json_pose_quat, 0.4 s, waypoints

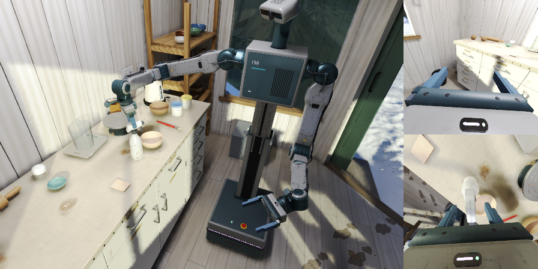R 444 -638 234, -11 8 -99, -61 -80 0, 65. L 707 69 140, 59 -78 -19, -80 -60 -1, 110. Camera 1334 56 919, -78 -26 -57, -35 93 5
{"right": {"position": [0.444, -0.638, 0.234], "rotation": [0.023, -0.945, 0.319, 0.065], "gripper": 0.065}, "left": {"position": [0.707, 0.069, 0.140], "rotation": [0.282, 0.690, -0.344, 0.571], "gripper": 0.110}}

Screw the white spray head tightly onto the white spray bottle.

{"right": {"position": [0.450, -0.643, 0.286], "rotation": [0.021, -0.945, 0.320, 0.063]}, "left": {"rotation": [0.281, 0.690, -0.344, 0.572]}}
